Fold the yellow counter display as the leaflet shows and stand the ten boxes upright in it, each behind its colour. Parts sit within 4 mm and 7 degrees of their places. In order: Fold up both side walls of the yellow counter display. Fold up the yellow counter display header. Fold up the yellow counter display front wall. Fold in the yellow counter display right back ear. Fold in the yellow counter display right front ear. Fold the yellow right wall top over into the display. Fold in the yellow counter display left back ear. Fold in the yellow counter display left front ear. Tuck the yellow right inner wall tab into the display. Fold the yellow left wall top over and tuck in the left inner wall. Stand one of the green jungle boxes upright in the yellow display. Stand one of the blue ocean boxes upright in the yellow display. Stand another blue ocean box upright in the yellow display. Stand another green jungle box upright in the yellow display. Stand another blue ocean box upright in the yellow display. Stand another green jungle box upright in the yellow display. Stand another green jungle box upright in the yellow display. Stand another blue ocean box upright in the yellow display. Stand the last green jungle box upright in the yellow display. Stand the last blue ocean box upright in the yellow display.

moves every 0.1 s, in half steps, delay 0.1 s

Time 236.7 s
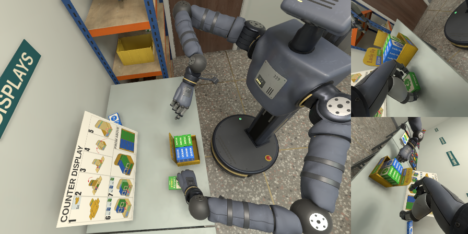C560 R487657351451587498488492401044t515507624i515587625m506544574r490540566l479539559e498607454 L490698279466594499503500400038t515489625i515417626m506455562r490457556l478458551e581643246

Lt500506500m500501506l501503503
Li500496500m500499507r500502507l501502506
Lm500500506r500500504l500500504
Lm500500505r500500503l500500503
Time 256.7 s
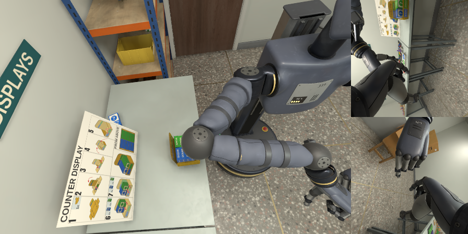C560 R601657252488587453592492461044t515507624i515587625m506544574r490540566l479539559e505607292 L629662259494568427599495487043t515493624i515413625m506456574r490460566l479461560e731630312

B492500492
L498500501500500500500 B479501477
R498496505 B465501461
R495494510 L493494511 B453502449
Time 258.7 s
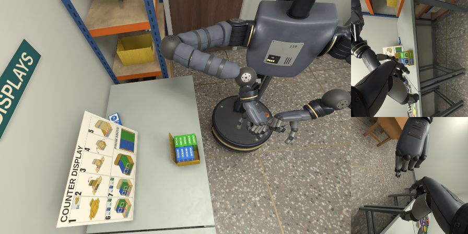C560 R558657320470587461568491427044t515507624i515587625m506544574r490540566l479539559e485607394 L586662316466568435586494449043t515493624i515413625m506456574r490460566l479461560e701629324

hold
hold
R479488501502508499500t500497500i501504500
R454478502503516497500
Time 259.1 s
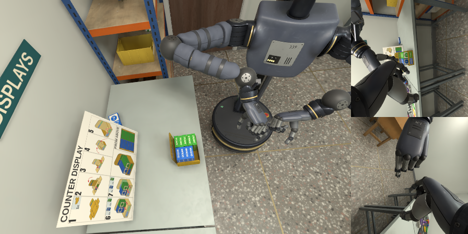C560 R557657320470587462568491427044t515507624i515587625m506544574r490540566l479539559e485607394 L586662316466568435586494449043t515493624i515413625m506456574r490460566l479461560e701629324

R429464502506524494500i500503500
R410458504508532493500
R402454505507534491500
R398458506506534492500e483494559
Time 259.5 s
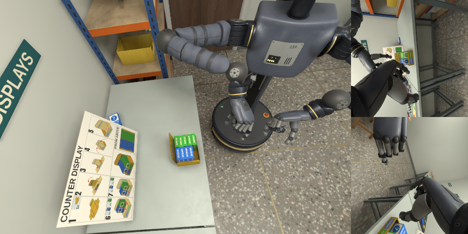C560 R541650321467590472552492415048t515504624i515590625m506544574r490540566l479539559e482605403 L586662316466568435586494449043t515493624i515413625m506456574r490460566l479461560e701629324

R397474513506536492500e482502562
R395492520506536492500e480514564
R395506527506534492500e482524564
R394514531506534492500e485526565
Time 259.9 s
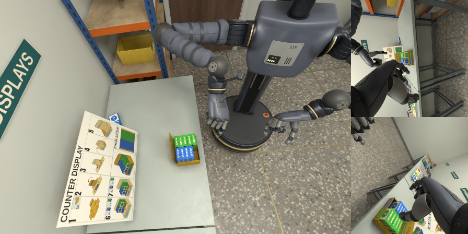C560 R519645324468593484528493404048t515504624i515590625m506544574r490540566l479539559e477607416 L586662316466568435586494449043t515493624i515413625m506456574r490460566l479461560e701630324

R395520533505532490500e489528563
R397520532503532490500e492528560
R398524534501534491500e496526559
R398526534501534491500
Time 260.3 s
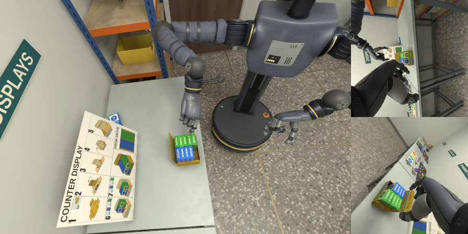C560 R497650332473596494504494400048t515504624i515590625m506544574r490540566l479539559e475613430 L586662316466568435586494449043t515493624i515413625m506456574r490460566l479461560e701629324

R398526534501532491500
R398526536501532491500
R398528536499532490500
R400528536499532490500
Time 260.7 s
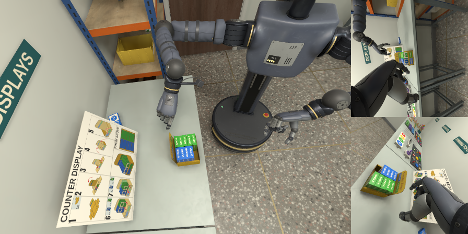C560 R475655340479598500479496402048t515504624i515590625m506544574r490540566l479539559e475618441 L586662316466568435586494449043t515493624i515413625m506456574r490460566l479461560e701630324

R400528536499532492500
R400530536499532492500
R399530538497530492500
R399530538497530491500
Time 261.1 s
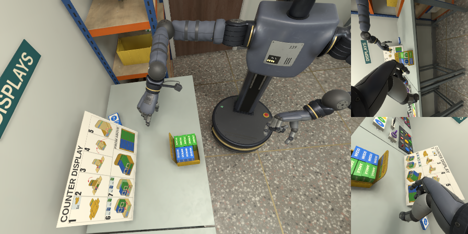C560 R454662347487599503456497410048t515504624i515590625m506544574r490540566l479539559e476622448 L586662316466568435586494449043t515493624i515413625m506456574r490460566l479461560e701630324

R399530538495530491500
R401532537495530493500
R401532537495530493500
R401532537495530493500
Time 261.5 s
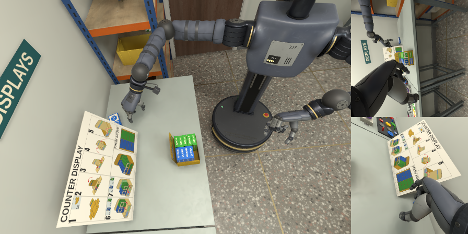C560 R433669356494600502438498422048t515504624i515590625m506544574r490540566l479539559e476623450 L586662316466568435586494449043t515493624i515413625m506456574r490460566l479461560e701630324

R401534537495530493500
R403536537494530494500
R403536537494530494500e494494470
R403536537494530496500e494492460 Le499496498
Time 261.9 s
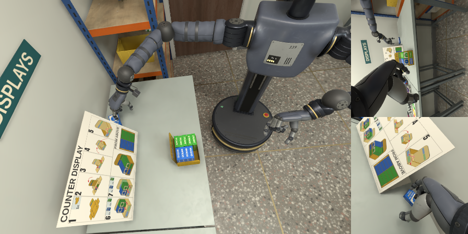C560 R414675363500600499424499436048t515504624i515590625m506544574r490540566l479539559e476623447 L586662316466568435586494449043t515493624i515413625m506456574r490460566l479461560e701630324

R405540536492528496500e495496449
R408540535492526496500
R429540527495520498500
R453536517497514499500
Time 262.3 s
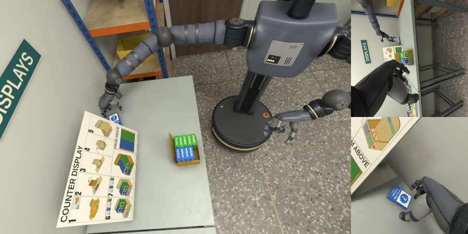C560 R394684370504600494412500453048t515504624i515590625m506544574r490540566l479539559e474623436 L586662316466568435586494449043t515493624i515413625m506456574r490460566l479461560e701629324

R477522508
R492508503
hold
hold
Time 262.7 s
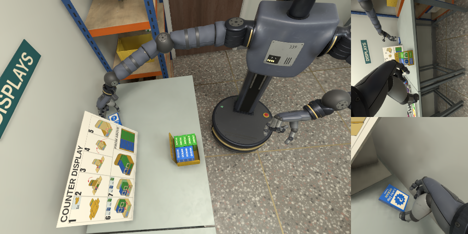C560 R388689373504600492409500458048t515504624i515590625m506544574r490540566l479539559e474626429 L586662316466568435586494449043t515493624i515413625m506456574r490460566l479461560e701629324

hold
R499502504495502498500
R497504510487502494500t500503500i500497500
R493506515480500492500t500505500i500496500
R491508516478500491500t500502500i500497500
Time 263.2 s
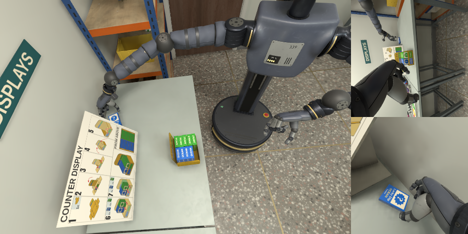C560 R387689373506599488409500459048t515504624i515590625m506544574r490540566l479539559e474626429 L586662315466568435586494449043t515493624i515413625m506456574r490460566l479461560e701629324

R494520513485500493500t500504500i500497500
R498530505492500496500t500499500i501500500
R500534500i500501500
R501532502i500501500
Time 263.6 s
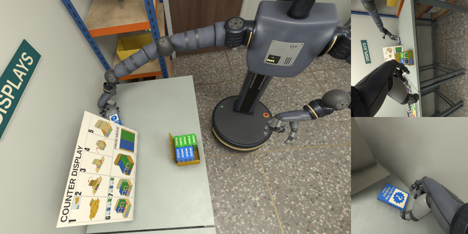C560 R386693376511597477409500459042t515508624i515586625m506544574r490540566l479539559e475631428 L586662316466568435586494449043t515493624i515413625m506456574r490460566l479461560e701629324

R501522502
hold
hold
Rt500504500i500496500
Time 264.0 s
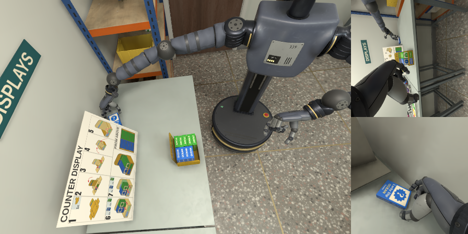C560 R386698376510597477409500459044t515507624i515587625m506544574r490540566l479539559e475634426 L586662316466568435586494449043t515493624i515413625m506456574r490460566l479461560e701629324

Rt500512500i500488500
Rt500512500
Rt500511500i500488500
Rt500501500i500497500
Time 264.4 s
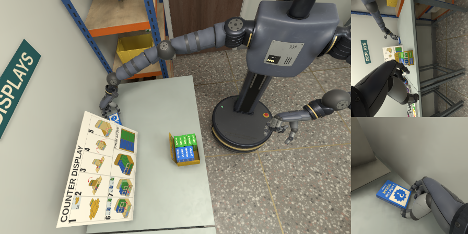C560 R386698376510597477409500459034t515513625i515580626m506544574r490540566l479539559e475634426 L586662316466568435586494449043t515493624i515413625m506456574r490460566l479461560e701629324

Rt500505499i501493499m500500497r500500498l500501498
R502496499t500507499i501492499r500500497l501500497
R508476499504498501500t501510499i501491499m500500497
R517454500509496501500i501491499m500500497r500500497l501501497
R532432501518492502500m500500497r500500497l501500498
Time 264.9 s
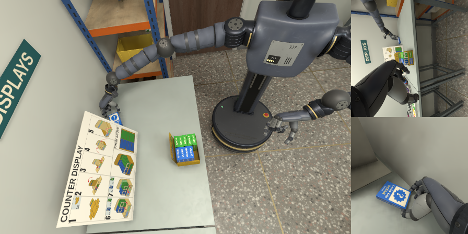C560 R387695376510597479409501458034t515512624i515579625m506544571r490540563l479539557e475632428 L586662315466568435586494449043t515493624i515413625m506456574r490460566l479461560e701629324

R545422501527490505500m500500497l500500498
R551424499534488505500m500500497r500500497l500500498
R552430496534486507500
R556432484532482508500m500500497r500501497l500501498
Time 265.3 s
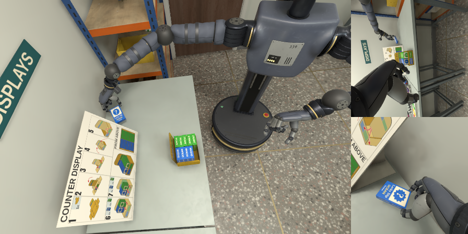C560 R395681376508600496412505453034t515512624i515579625m506544568r490540560l479539554e475623440 L586662316466568435586494449043t515493624i515413625m506456574r490460566l479461560e701629324

R565432475531478510500
R573434461527474511500m500500497r500501498l500501498
R579436453522474513500e501484496
R582442445518472515500e501480491
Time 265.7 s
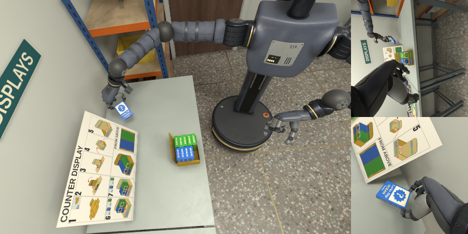C560 R410665371497598520420510440034t515512624i515579625m506544564r490541557l478541552e475621443 L586662316466568435586494449043t515493624i515413625m506456574r490460566l479461560e701629324

R582446443516472515500m500501499r500501499l500501499e500484487
R581448441512472517500
R582450439509472518500
R582452439507474521500r499502499
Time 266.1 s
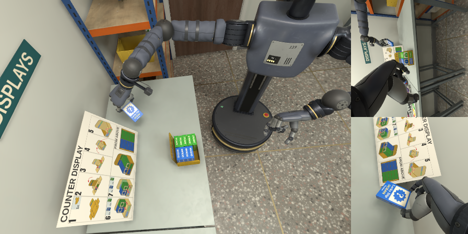C560 R427653359480594528433507426035t515512624i515579625m506545563r490542556l478542551e475617441 L586662315466568435586494449043t515493624i515413625m506456574r490460566l479461560e701629324

R582454437505474521500
R583458436504474524500
R583462436504474524500
R585466436505474526500e504472456
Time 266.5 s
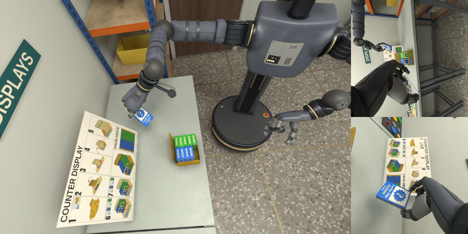C560 R441645347461589526446501416035t515512624i515579625m506545563r490543556l478542551e475614435 L586662316466568435586494449043t515493624i515413625m506456574r490460566l479461560e701629324

R585472434505474526500e506468451
R587478433505474526500e509470442
R587484433505476526500e513474434
R587490433505476526500e518472430
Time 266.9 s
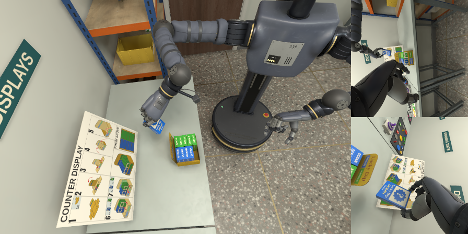C560 R459638333441578520463495407035t515512624i515579625m506545563r490543556l478542551e476608424 L586662316466568435586494449043t515493624i515413625m506456574r490460566l479461560e701629324

R587498433505476526500
R589508434505476526500
R590518438503476527500
R591528444501476527500
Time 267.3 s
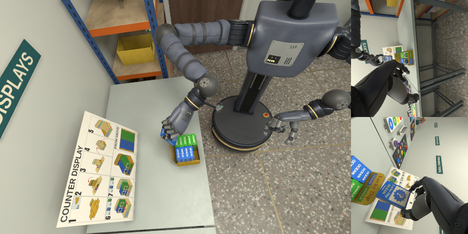C560 R479637317422562509484494402035t515512624i515579625m506545563r490543556l478542551e480603408 L586662316466568435586494449043t515493624i515413625m506456574r490460566l479461560e701629324

R591538453501478527500e533496427
R589552470503480531500e536502428
R586564486503482533500e540512426
R579578502506486534500e543524425
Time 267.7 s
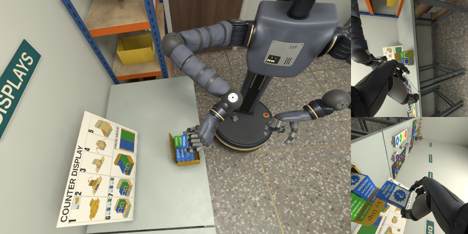C560 R498646308410543496501494400035t515512624i515579625m506545563r490543556l478542551e487603392 L586662316466568435586494449043t515493624i515413625m506456574r490460566l479461560e701629324

R567582510507488531500
R540572511506492523500
R513554506503494516500
R499532503
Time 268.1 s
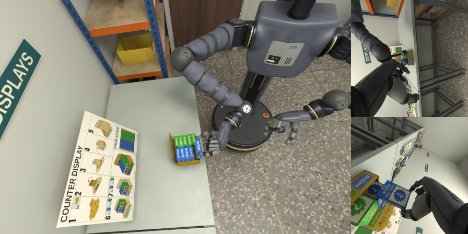C560 R510661309404525491509499400035t515512624i515579625m506545563r490543556l478542550e495609379 L586662315466568435586494449043t515493624i515413625m506456574r490460566l479461560e701629324

R498512501501500502500
R500500500
hold
hold
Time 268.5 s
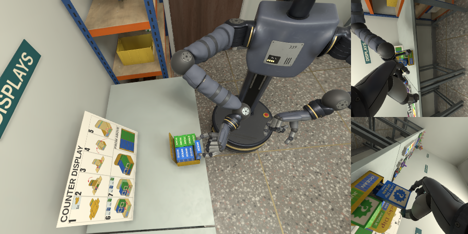C560 R509663309403523490510499401035t515512624i515579625m506545563r490543556l478542551e496612377 L586662316466568435586494449043t515493624i515413625m506456574r490460566l479461560e701629324

hold
R491504503
R486508507503500501500
R489520506
R496532501e506512492
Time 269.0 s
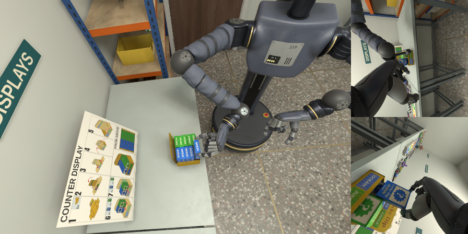C560 R508664309403523490510500400035t515512624i515579625m506545563r490543556l478542550e495612378 L586662316466568435586494449043t515493624i515413625m506456574r490460566l479461560e701629324

R499540498
R502542499
R502540499
R502534499
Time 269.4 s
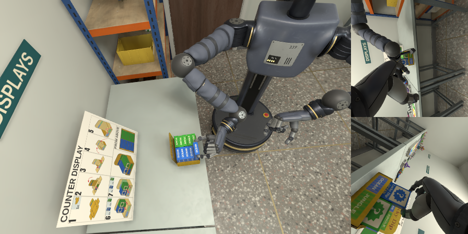C560 R507672309403522490510501400035t515512624i515579625m506545563r490543556l478542551e496616376 L586662315466568435586494449043t515493624i515413625m506456574r490460566l479461560e701629324

R502522499
R500512500t500508500i500494500
Rt500503500i500498500
R501502502t500499500i500501500
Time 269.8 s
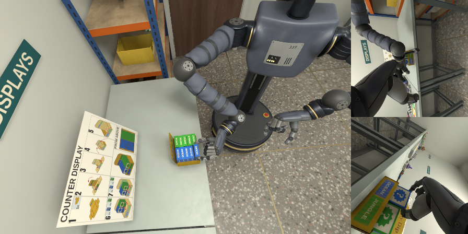C560 R508677309403522490510501401035t515512624i515579625m506545563r490543556l478542551e497619375 L586662315466568435586494449043t515493624i515413625m506456574r490460566l479461560e701629324

Rt500497500i500502500
Rt500496500i500503500
Rt500496500i500504500
Ri500505500m500499505r500498504l500498504
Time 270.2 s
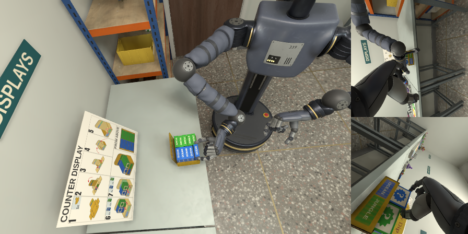C560 R508677309403522490510501401039t515510624i515582626m506545563r490543556l478542550e497620375 L586662316466568435586494449043t515493624i515413625m506456574r490460566l479461560e701629324

Rm500499506r500499504l500499503
Ri500502500m500500506r500498507l501498506
Rm500500506r500500504l501499503
Rm500500505r500500504
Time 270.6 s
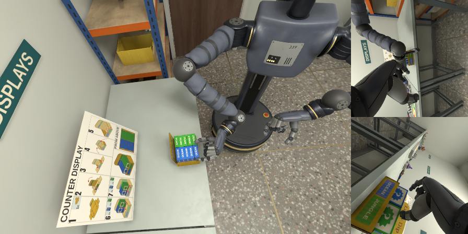C560 R508677309403522490510501401043t515507624i515587626m506544568r490542560l478540554e497620375 L586662316466568435586494449043t515493624i515413625m506456574r490460566l479461560e701629324

Rm500499504r500500502l500500502
Rr500500502
R502498499m500500501r500500502
R511484500501498497500m500500501l501500502
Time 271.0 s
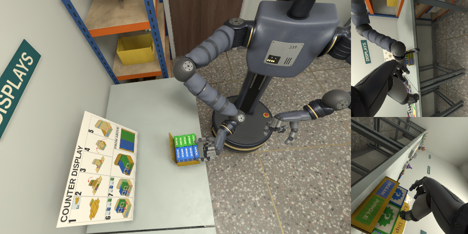C560 R508677309403522490510501401043t515507624i515587626m506543573r490541564l478539558e497620375 L586662316466568435586494449043t515493624i515413625m506456574r490460566l479461560e701629324

R528474501502498493500r500499501e507482495
R554480496505498483500e516486486
R574496488508498476500r500499501e524496477
R583518489511496471500e527508474
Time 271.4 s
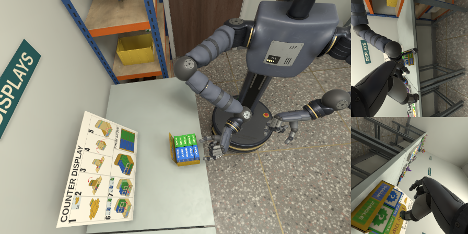C560 R516674309405531490512502401043t515507624i515587626m506543574r490540566l479539559e498617374 L586662316466568435586494449043t515493624i515413625m506456574r490460566l479461560e701629324

R576536494511496471500
R559536498508498476500
R542528500505498483500
R522516501503498490500
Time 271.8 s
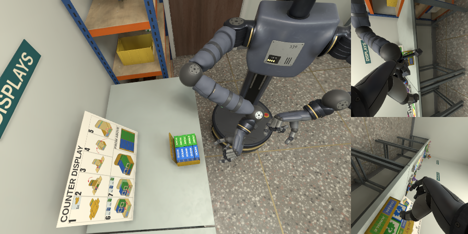C560 R530680308412547490514506401043t515507624i515587626m506543574r490540566l479539559e503620369 L586662316466568435586494449043t515493624i515413625m506456574r490460566l479461560e701629324

R507506502
R500500500500500500500
hold
hold
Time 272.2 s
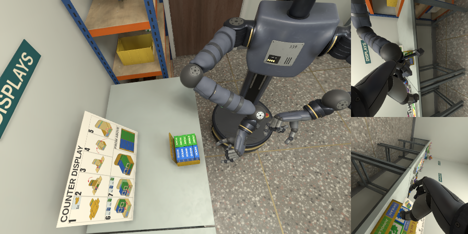C560 R533683308414551490515507401043t515507624i515587626m506543574r490540566l479539559e504622368 L586662316466568435586494449043t515493624i515413625m506456574r490460566l479461560e701629324

hold
hold
hold
hold
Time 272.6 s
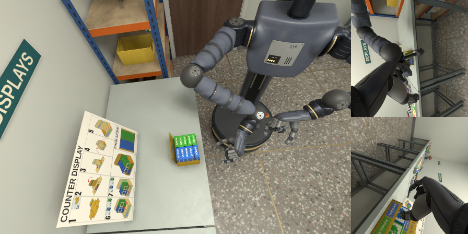C560 R533683308414551490515507401043t515507624i515587626m506543574r490540566l479539559e504622368 L586662316466568435586494449043t515493624i515413625m506456574r490460566l479461560e701629324

hold
hold
hold
hold
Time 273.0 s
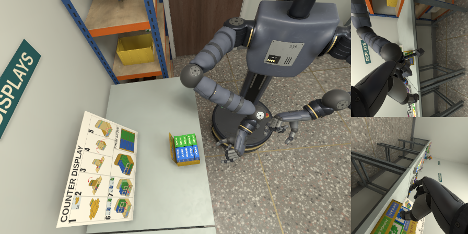C560 R533683308414551490515507401043t515507624i515587626m506543574r490540566l479539559e504622368 L586662316466568435586494449043t515493624i515413625m506456574r490460566l479461560e701629324

done
